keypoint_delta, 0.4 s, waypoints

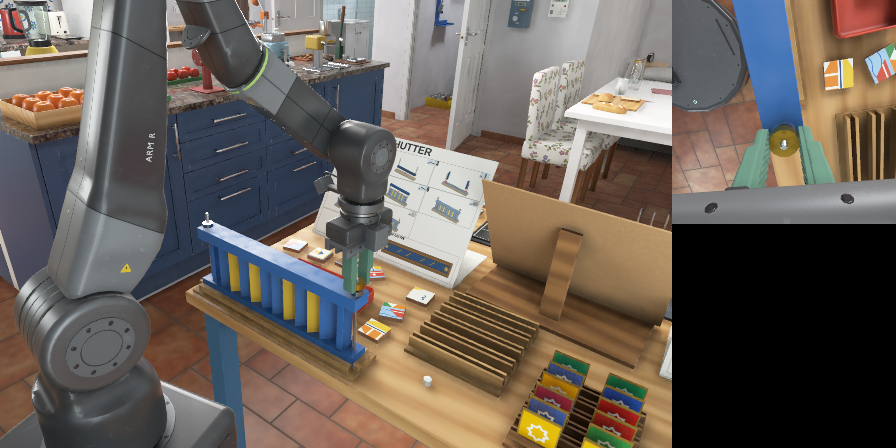R 46 450 686, 0 100 0, 68 0 74, 25. Base. Camera 1429, 1 45 89, 100 -3 0

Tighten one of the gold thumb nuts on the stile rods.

R500500499511499537490499465 B500500500
